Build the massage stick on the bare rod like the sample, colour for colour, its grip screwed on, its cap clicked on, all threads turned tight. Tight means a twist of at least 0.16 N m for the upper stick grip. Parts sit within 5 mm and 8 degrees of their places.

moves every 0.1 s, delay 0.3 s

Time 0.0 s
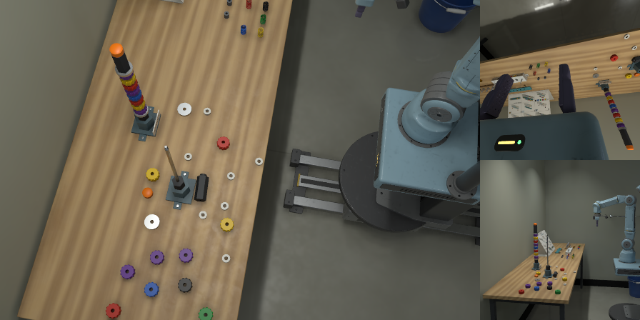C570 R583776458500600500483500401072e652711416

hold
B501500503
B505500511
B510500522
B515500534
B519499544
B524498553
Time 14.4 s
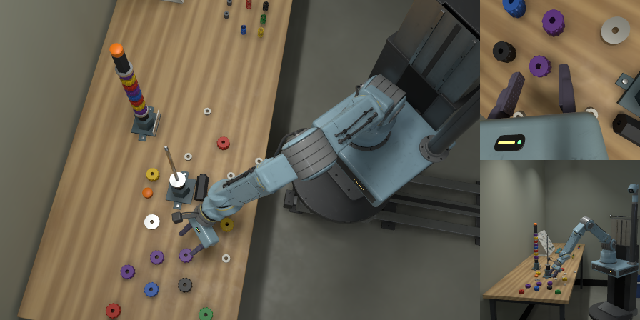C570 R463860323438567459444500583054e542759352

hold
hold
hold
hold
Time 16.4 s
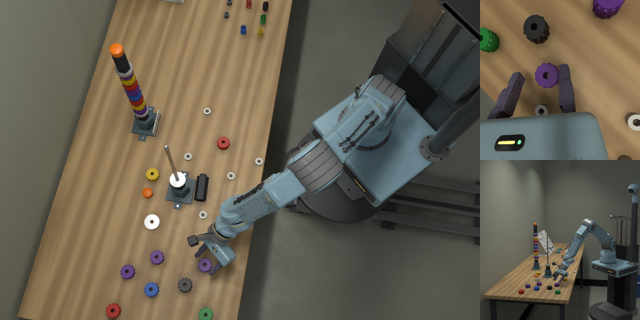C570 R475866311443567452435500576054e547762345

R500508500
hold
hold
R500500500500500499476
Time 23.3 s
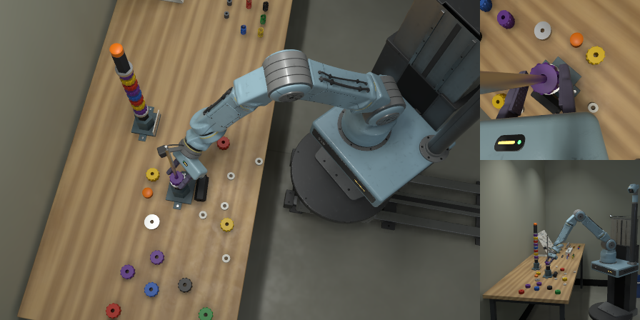C570 R455845369443567452435500576051e532743393

R514520542500515499500
R508529540500517500500
R505537534500518500500
R504539529500518500500
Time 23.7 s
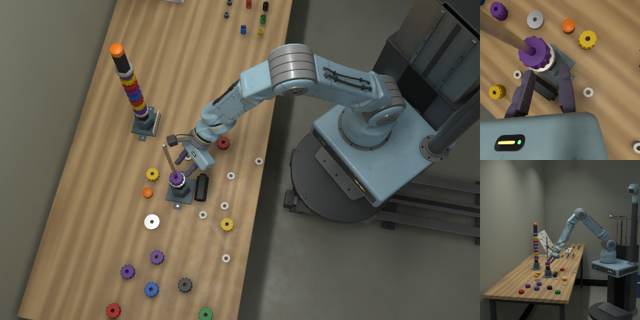C570 R462846381439567458444500583034e533741395

R503532520500514500500
R502522512500509500500
R502511507
hold
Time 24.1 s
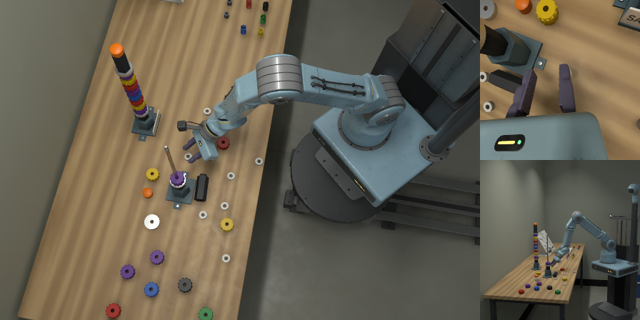C570 R464862395430567475467500594034e524752391

hold
hold
R497503499
R495506498500501500500
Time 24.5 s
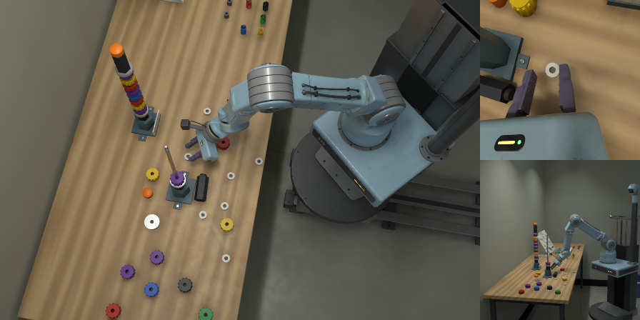C570 R465866397429567479472500596034e523754390

R494511497
R494513498
R496513499
R499509500
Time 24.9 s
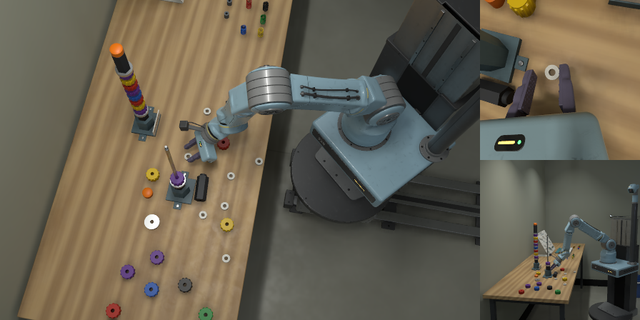C570 R463868396429567479472500596034e521757389

R500504500
R500501500
hold
R500500500500500500478
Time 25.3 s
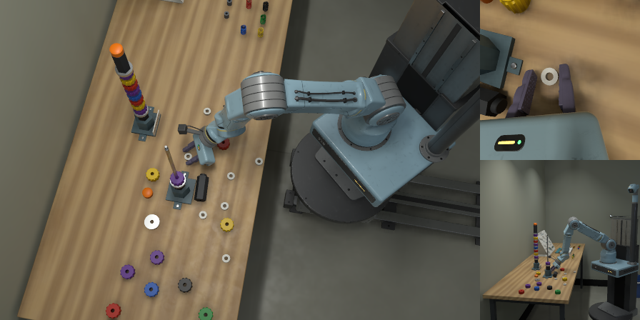C570 R462872396429567479472500596034e519760388

hold
hold
hold
hold
hold
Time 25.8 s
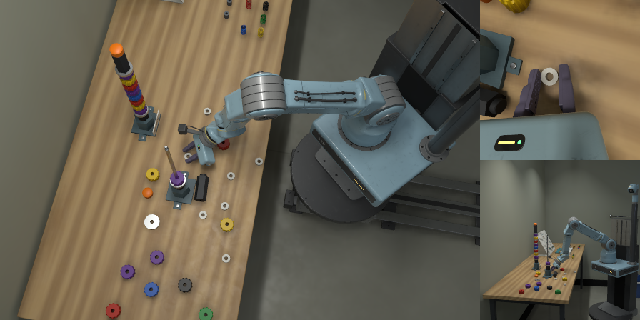C570 R462872396429567479472500596022e519760388

R500496500e502496503
R500489499e506489504
R501476497e514478502
R503462493e524467499
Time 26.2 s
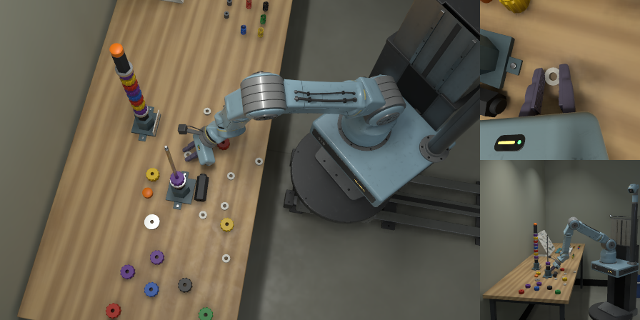C570 R462872396429567479472500596021e519760389

R505453490e532460499
R506450489501501500500e536459500
R506449488501502500500
R505448487
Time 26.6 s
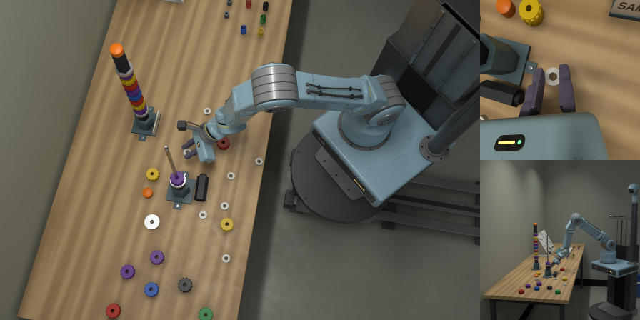C570 R463857394429567479472500596021e529747389

R504448487500501500500
R504449487500502500500
R504449486500502500500
R504449486500502500500
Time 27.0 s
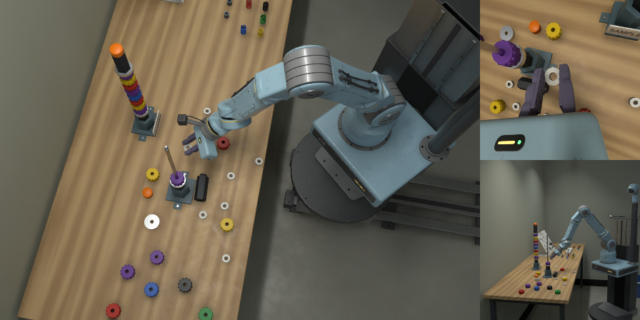C570 R466834388428567481475500597021e546731391

R503448485
R501449484500501500500
R500449485500502500500
R499449484
